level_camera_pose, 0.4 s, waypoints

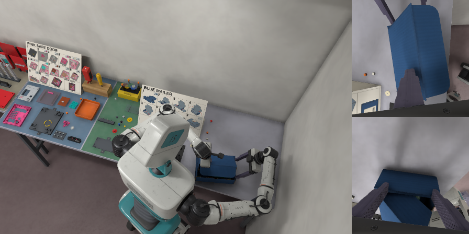R 393 1618 679, -50 86 4, -9 0 -100, 100. L 217 1525 687, 25 95 21, -9 24 -97, 0. Base. Camera 1696, 2 84 54, 100 -2 0
R598904420450586504491500400100 L554881422525595521491524403000 B500500500

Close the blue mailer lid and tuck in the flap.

R598906420450587505491500400100 L561885413501600507491507401040
